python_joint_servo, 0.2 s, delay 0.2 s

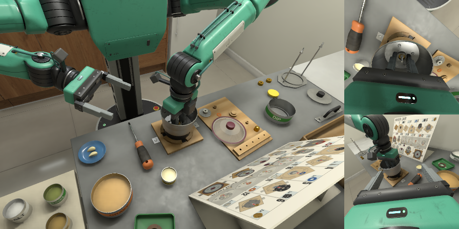R joints 127 72 -136 139 3 -13 -90, 507 -168 183, 63 73 -26, 76 -65 0, 110. L joints 112 14 -117 96 111 -68 94, 560 2 62, 0 0 -100, -36 93 0, 27. Torso joints 541. Base. Camera 906 -230 550, -58 35 -74, 46 89 6
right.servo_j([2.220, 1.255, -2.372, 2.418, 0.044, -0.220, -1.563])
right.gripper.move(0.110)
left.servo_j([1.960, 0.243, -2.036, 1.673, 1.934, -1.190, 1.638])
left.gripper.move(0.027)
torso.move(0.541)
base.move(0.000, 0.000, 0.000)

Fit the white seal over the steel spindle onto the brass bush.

right.servo_j([2.224, 1.256, -2.374, 2.421, 0.045, -0.222, -1.565])
left.servo_j([1.970, 0.242, -2.039, 1.678, 1.941, -1.188, 1.730])
left.gripper.move(0.017)
